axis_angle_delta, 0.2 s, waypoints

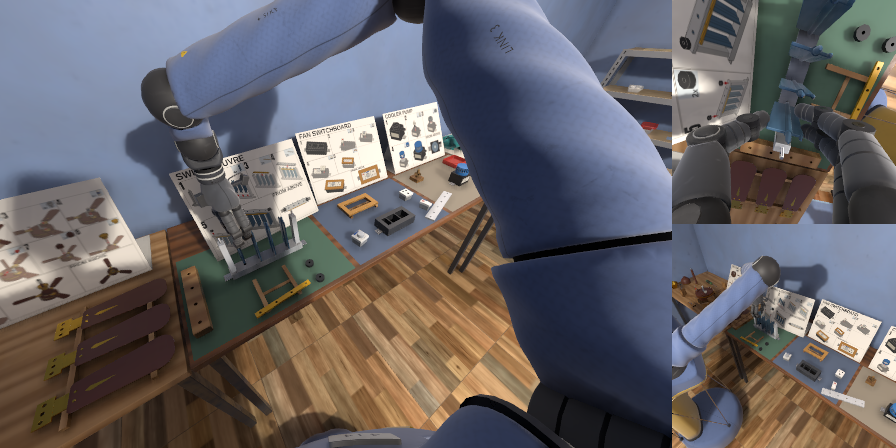R 651 155 147, 0 0 -100, -83 -56 0, 36, tips 0 -31 176, 15 23 176, -15 33 178. Base. Camera 138 -21 588, 73 -17 -66, -23 -97 0

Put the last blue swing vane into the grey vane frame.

position: -0.1 0.0 -0.5; gripper: 2.1; thumb: 0.0 0.7 -0.2; index: 0.0 0.0 0.0; middle: 0.0 -1.2 -0.3
base: 0.0 0.0 0.0
